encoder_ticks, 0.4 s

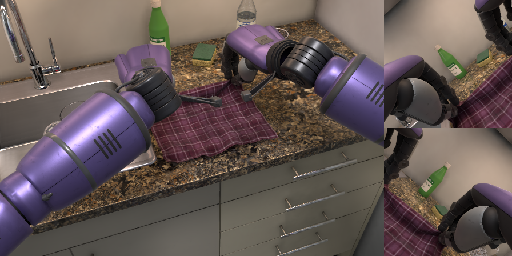R joints 43 13 -42 83 0 -51 34, 1006 -92 65, 47 4 -88, 86 22 46, 0, tips 26 72 218, 40 95 218, 11 92 219, -18 75 98, -39 73 89. L joints 53 24 -63 88 -2 -62 62, 984 145 66, 46 4 -88, -89 6 -46, 0, tips 26 -69 218, 42 -90 219, 11 -90 219, -18 -75 98, -39 -73 89. Torso joints 587. Camera 113 202 713, 73 -13 -67, -21 -98 -4
2532,2194,1565,2992,2049,1469,2437,0,26,72,218,40,95,218,11,92,219,-18,75,98,-39,73,89,2647,2316,1330,3055,2024,1346,2758,0,26,-69,218,42,-90,219,11,-90,219,-18,-75,98,-39,-73,89,587

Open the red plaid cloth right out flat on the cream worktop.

2537,2187,1564,2966,2053,1482,2434,0,28,91,211,40,91,217,10,83,215,-18,75,97,-38,73,89,2645,2309,1331,3032,2023,1363,2758,0,28,-90,212,39,-80,216,10,-81,215,-18,-76,98,-38,-73,89,587
